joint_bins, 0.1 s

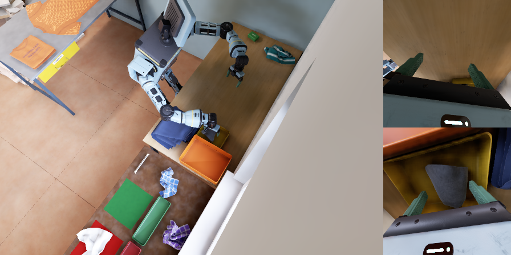R joints 103 31 -89 63 83 -79 -58, 632 -260 60, 5 0 -100, -100 -1 -5, 101. L joints 112 30 -86 76 101 -87 -67, 574 149 181, -9 -23 -97, 93 -38 0, 110. Torso joints 436. Base. Camera 905 -884 1725, -23 31 -92, 84 54 -3

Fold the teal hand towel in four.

133 129 126 130 131 126 129 241 128 128 128 128 128 128 128 255 128 128 128 128
